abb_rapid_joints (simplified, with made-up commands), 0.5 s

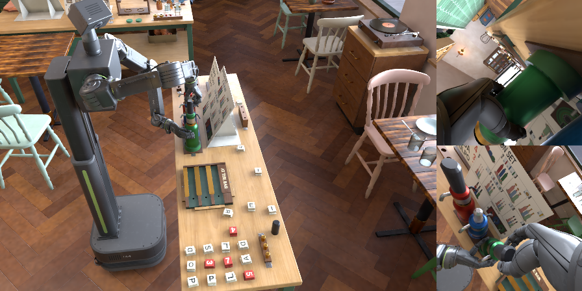R joints 106 7 -118 95 96 -60 69, 443 51 293, -45 -12 -88, 85 25 -47, 31, tips 13 19 104, 20 62 105, 5 64 105, -9 36 47, -18 35 43. L joints 39 34 -110 89 -85 -58 47, 444 51 110, 100 0 0, 0 100 1, 67, tips 13 -1 104, 17 -83 106, 4 -79 106, -11 -79 102, -24 -80 90. Torso joints 863. Base. Camera 410 -1428 1312, 9 74 -66, 99 -12 -1
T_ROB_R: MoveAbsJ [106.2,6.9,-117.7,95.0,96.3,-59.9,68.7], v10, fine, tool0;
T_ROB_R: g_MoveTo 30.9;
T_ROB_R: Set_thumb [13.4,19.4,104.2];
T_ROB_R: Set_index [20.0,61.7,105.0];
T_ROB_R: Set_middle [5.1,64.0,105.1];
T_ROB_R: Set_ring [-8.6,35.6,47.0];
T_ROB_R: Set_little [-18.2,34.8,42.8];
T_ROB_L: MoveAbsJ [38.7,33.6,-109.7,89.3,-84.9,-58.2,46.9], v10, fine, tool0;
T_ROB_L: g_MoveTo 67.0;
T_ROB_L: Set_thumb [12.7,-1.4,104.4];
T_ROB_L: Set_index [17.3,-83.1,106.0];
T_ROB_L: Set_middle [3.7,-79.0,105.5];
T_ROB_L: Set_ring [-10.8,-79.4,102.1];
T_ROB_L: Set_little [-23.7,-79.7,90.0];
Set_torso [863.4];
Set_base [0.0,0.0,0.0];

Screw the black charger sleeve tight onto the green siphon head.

T_ROB_R: MoveAbsJ [110.2,3.6,-121.7,96.6,103.3,-66.0,145.5], v40, fine, tool0;
T_ROB_R: g_MoveTo 15.9;
T_ROB_R: Set_thumb [15.6,40.9,97.2];
T_ROB_R: Set_index [18.8,51.6,103.2];
T_ROB_R: Set_middle [5.3,51.4,102.2];
T_ROB_R: Set_ring [-8.7,35.8,46.7];
T_ROB_R: Set_little [-17.7,34.0,43.6];
T_ROB_L: MoveAbsJ [38.6,33.5,-109.7,89.2,-85.0,-58.3,47.0], v10, fine, tool0;
T_ROB_L: g_MoveTo 52.1;
T_ROB_L: Set_thumb [12.8,-26.2,102.5];
T_ROB_L: Set_index [17.3,-78.0,107.2];
T_ROB_L: Set_middle [4.1,-72.1,105.4];
T_ROB_L: Set_ring [-10.6,-75.2,102.4];
T_ROB_L: Set_little [-23.3,-77.7,91.0];
Set_base [0.0,-0.1,0.0];
